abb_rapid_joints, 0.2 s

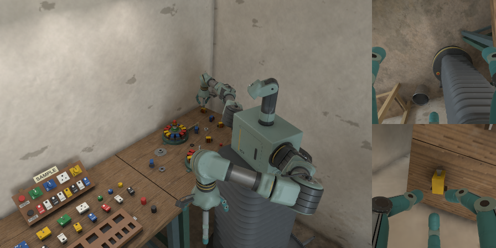R joints 108 126 -92 41 -139 92 63, -160 -866 85, -7 -23 -97, 99 9 -9, 38, tips 0 -27 147, 23 13 147, -23 14 147. L joints 127 42 -105 88 -107 126 -59, 490 261 380, 0 0 -100, 50 -86 0, 142, tips 0 82 147, 71 -41 147, -71 -41 147. Torso joints 377. Base. Camera 813 788 1159, -37 -75 -55, -89 46 -2
T_ROB_R: MoveAbsJ [107.7,126.1,-92.0,41.3,-138.9,92.1,62.9], vmax, fine, tool0;
T_ROB_R: g_MoveTo 37.7;
T_ROB_R: Set_thumb [0.0,-26.6,147.0];
T_ROB_R: Set_index [23.4,13.3,146.7];
T_ROB_R: Set_middle [-23.2,13.6,146.7];
T_ROB_L: MoveAbsJ [127.1,41.6,-105.3,87.8,-107.2,125.8,-58.9], vmax, fine, tool0;
T_ROB_L: g_MoveTo 142.1;
T_ROB_L: Set_thumb [0.0,82.0,146.6];
T_ROB_L: Set_index [71.1,-41.0,146.5];
T_ROB_L: Set_middle [-71.1,-41.0,146.5];
Set_torso [376.5];
Set_base [0.0,0.0,0.0];

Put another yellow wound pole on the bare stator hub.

T_ROB_R: MoveAbsJ [109.6,126.3,-93.5,40.8,-139.2,90.8,63.0], vmax, fine, tool0;
T_ROB_R: g_MoveTo 35.7;
T_ROB_R: Set_thumb [0.0,-25.7,147.0];
T_ROB_R: Set_index [23.2,12.8,146.2];
T_ROB_R: Set_middle [-22.3,12.6,146.7];
Set_base [0.1,0.1,0.0];
